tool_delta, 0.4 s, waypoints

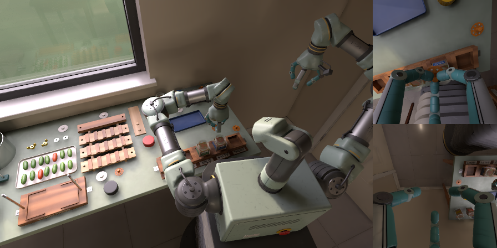R 485 587 733, 0 100 0, -98 0 18, 62, tips 0 -39 141, 34 19 141, -34 19 141. L 148 800 658, 0 100 1, 84 0 54, 7, tips 0 13 132, 10 -5 132, -9 -5 132. Base. Camera 929, 1 76 65, 100 -1 0

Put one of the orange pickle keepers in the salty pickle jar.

R499489500500500503501t500499501i500500501m500500501 L458500507501499518493t500496498i495503496m505503496 B500500500
